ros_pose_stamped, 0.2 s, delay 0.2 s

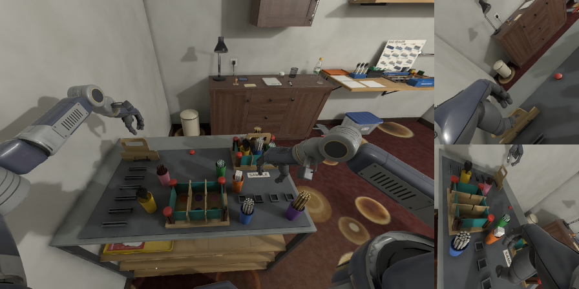R 409 -245 210, 0 0 -100, 78 63 0, 42, tips 15 18 124, 24 75 125, 6 76 125, -10 40 66, -21 40 59. L 721 247 235, 0 -1 -100, -95 33 -1, 22, tips 15 -28 124, 24 -66 126, 7 -66 125, -10 -40 66, -21 -39 60. Base. Camera 116 -14 647, 73 -12 -67, -16 -99 0
right_pose: {position: {x: 0.4086, y: -0.2447, z: 0.2102}, orientation: {x: 0.433, y: 0.902, z: 0.000, w: 0.001}}
right_gripper: {position: 0.0420}
right_thumb: {thumb_x: 0.0149, thumb_y: 0.0184, thumb_z: 0.1243}
right_index: {index_x: 0.0239, index_y: 0.0752, index_z: 0.1252}
right_middle: {middle_x: 0.0064, middle_y: 0.0757, middle_z: 0.1249}
right_ring: {ring_x: -0.0097, ring_y: 0.0404, ring_z: 0.0659}
right_little: {little_x: -0.0211, little_y: 0.0395, little_z: 0.0591}
left_pose: {position: {x: 0.7215, y: 0.2472, z: 0.2352}, orientation: {x: 0.580, y: -0.814, z: 0.007, w: 0.003}}
left_gripper: {position: 0.0224}
left_thumb: {thumb_x: 0.0148, thumb_y: -0.0282, thumb_z: 0.1245}
left_index: {index_x: 0.0241, index_y: -0.0656, index_z: 0.1259}
left_middle: {middle_x: 0.0066, middle_y: -0.0655, middle_z: 0.1253}
left_ring: {ring_x: -0.0097, ring_y: -0.0404, ring_z: 0.0658}
left_little: {little_x: -0.0214, little_y: -0.0391, little_z: 0.0597}
base: {forward: 0.0000, left: 0.0000, turn_left: 0.000}

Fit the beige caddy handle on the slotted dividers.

right_pose: {position: {x: 0.4087, y: -0.2447, z: 0.2102}, orientation: {x: 0.433, y: 0.902, z: 0.000, w: 0.001}}
right_gripper: {position: 0.0419}
right_thumb: {thumb_x: 0.0149, thumb_y: 0.0182, thumb_z: 0.1243}
right_index: {index_x: 0.0239, index_y: 0.0752, index_z: 0.1251}
right_middle: {middle_x: 0.0063, middle_y: 0.0758, middle_z: 0.1249}
right_ring: {ring_x: -0.0097, ring_y: 0.0404, ring_z: 0.0660}
right_little: {little_x: -0.0209, little_y: 0.0395, little_z: 0.0591}
left_pose: {position: {x: 0.7487, y: 0.2975, z: 0.1849}, orientation: {x: 0.662, y: -0.750, z: 0.001, w: 0.000}}
left_gripper: {position: 0.0227}
left_thumb: {thumb_x: 0.0148, thumb_y: -0.0283, thumb_z: 0.1245}
left_index: {index_x: 0.0241, index_y: -0.0655, index_z: 0.1259}
left_middle: {middle_x: 0.0065, middle_y: -0.0651, middle_z: 0.1253}
left_ring: {ring_x: -0.0097, ring_y: -0.0405, ring_z: 0.0656}
left_little: {little_x: -0.0208, little_y: -0.0390, little_z: 0.0589}
